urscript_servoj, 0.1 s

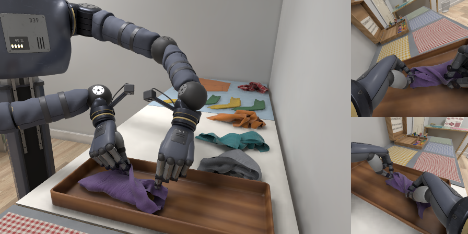R joints 45 0 -74 86 -8 -97 132, 558 82 47, 46 32 -83, 62 -79 3, 0, tips 12 44 125, 16 54 126, 6 45 63, -10 43 56, -22 42 51. L joints 73 28 -89 57 115 -44 -32, 662 100 55, -13 -21 -97, -67 74 -7, 0, tips 16 -41 123, 16 -55 124, 7 -45 62, -10 -43 56, -22 -42 51. Torso joints 658. Base. Camera 1056 -220 401, -69 64 -34, 67 74 4
servoj([0.7785, -0.0075, -1.2939, 1.4941, -0.1329, -1.6898, 2.3021]) # right
rq_move(255) # right
set_thumb([0.012, 0.044, 0.125]) # right
set_index([0.016, 0.054, 0.126]) # right
set_middle([0.006, 0.045, 0.063]) # right
set_ring([-0.010, 0.043, 0.056]) # right
set_little([-0.022, 0.042, 0.051]) # right
servoj([1.2738, 0.4817, -1.5529, 0.9867, 2.0067, -0.7623, -0.5575]) # left
rq_move(255) # left
set_thumb([0.016, -0.041, 0.123]) # left
set_index([0.016, -0.055, 0.124]) # left
set_middle([0.007, -0.045, 0.062]) # left
set_ring([-0.010, -0.043, 0.056]) # left
set_little([-0.022, -0.042, 0.051]) # left
set_torso([0.658])
set_base([0.000, 0.000, 0.0000])

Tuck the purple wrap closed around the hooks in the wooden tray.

set_thumb([0.017, 0.065, 0.117]) # right
set_index([0.020, 0.034, 0.118]) # right
set_ring([-0.011, 0.042, 0.056]) # right
set_little([-0.021, 0.041, 0.051]) # right
servoj([1.2740, 0.4548, -1.5469, 0.9525, 2.0078, -0.7696, -0.5647]) # left
set_thumb([0.016, -0.053, 0.119]) # left
set_index([0.019, -0.042, 0.119]) # left
set_middle([0.007, -0.045, 0.063]) # left
set_ring([-0.010, -0.042, 0.056]) # left
set_little([-0.021, -0.041, 0.051]) # left
set_base([0.000, 0.000, -0.0001])
